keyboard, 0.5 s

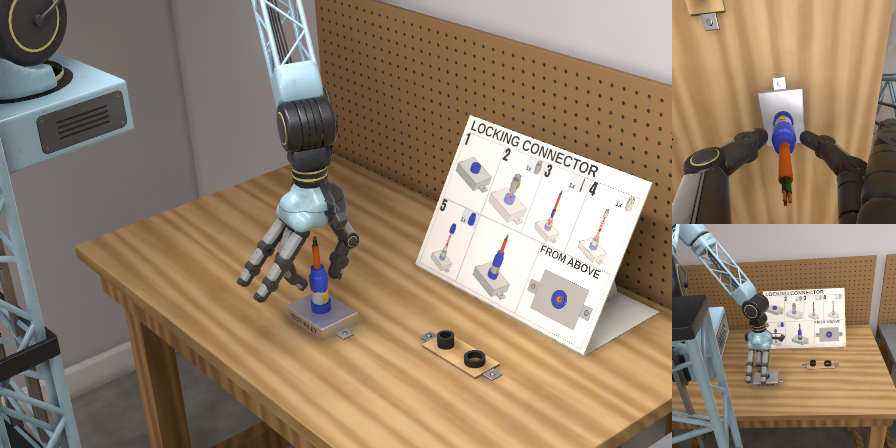R -105 973 1688, -1 100 -2, -88 -2 -48, 42, tips 0 -34 176, 30 122 159, 0 32 178, -30 125 157. Camera 1071, -3 46 89, 100 8 0

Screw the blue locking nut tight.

> q1 x1 thumb 0 2 0 index 0 0 1 middle 0 -3 0
